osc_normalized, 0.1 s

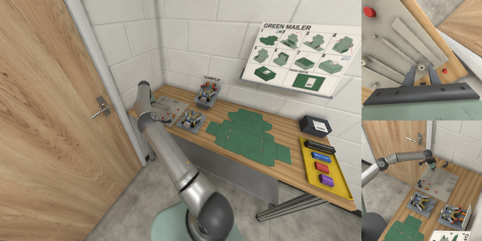R 808 89 32, 26 1 -97, -3 100 0, 33. Base. Head -21 44. Camera 9 121 627, 67 -26 -69, -36 -93 0

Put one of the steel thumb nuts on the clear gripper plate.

[0.000, 0.002, -0.005, 0.000, 0.000, 0.000, 0.40, 0.000, 0.000, 0.000, 0.000, 0.000]
